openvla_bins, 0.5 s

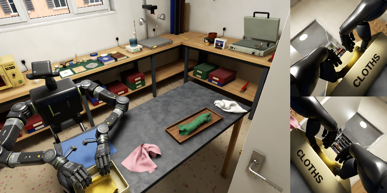R -272 407 813, 59 81 1, 64 -46 -61, 19, tips 15 30 124, 21 64 125, 4 64 125, -13 64 122, -28 66 109. L -202 375 854, 30 94 -16, 1 17 99, 19, tips 15 -30 124, 21 -64 126, 4 -64 125, -12 -64 122, -28 -65 110. Base. Camera 823, -8 -84 -54

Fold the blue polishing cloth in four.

125 123 129 128 128 128 48 128 128 128 128 128 128 128 128 128 128 128 128 128 128 128 125 122 129 128 128 128 50 128 128 128 128 128 128 128 128 128 128 128 128 128 128 128 128 128 128
